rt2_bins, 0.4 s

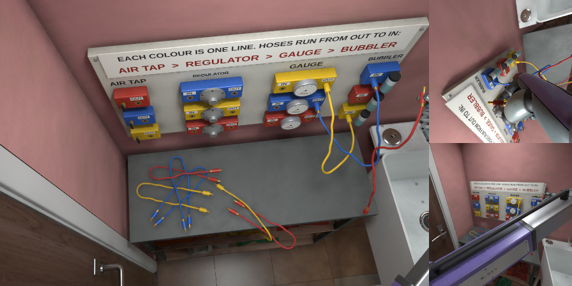R 629 -438 536, 82 49 28, 33 -2 -94, 0, tips 14 41 122, 15 65 123, 7 33 70, -8 29 65, -17 31 56. Base. Camera 327 128 1277, 38 -9 -92, -24 -97 0

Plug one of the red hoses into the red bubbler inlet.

0 159 123 76 127 113 119 253 129 131 125 129 124 126 128 128 128 128 128 128 128 128 128 128 128 128
